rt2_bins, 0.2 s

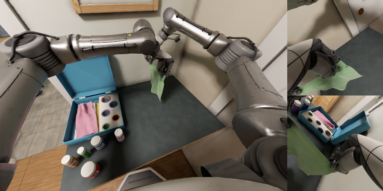R 726 -186 254, 17 3 -98, -16 99 0, 0, tips 17 42 134, 26 53 136, 7 51 136, -11 51 132. L 550 -212 253, 0 0 -100, -15 99 0, 0, tips 18 -45 133, 30 -54 135, 7 -55 135, -12 -53 132. Base. Head -12 46. Camera 136 -18 556, 68 -14 -72, -20 -98 0

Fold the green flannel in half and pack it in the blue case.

0 129 126 127 128 128 128 255 128 128 128 128 128 128 128 128 128 128 128 128 129 126 127 128 128 128 255 128 128 128 128 128 128 128 128 128 128 128 128 122 137 129 128 128
